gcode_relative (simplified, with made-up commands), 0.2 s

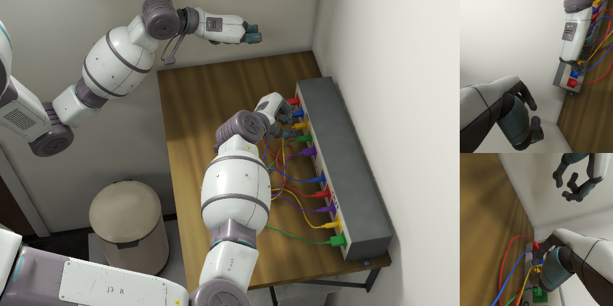R 735 234 57, 67 0 -74, 26 94 23, 4, tips 22 39 153, 30 77 154, 8 50 80. L 652 445 179, 55 42 -72, -81 45 -36, 5, tips 24 -40 133, 27 -77 135, 9 -54 93. Base. Camera 418 -640 1205, 10 58 -81, 98 -18 -1

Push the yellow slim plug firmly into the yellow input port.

T1 G91 G1 X-8.2 Y-0.3 Z7.4
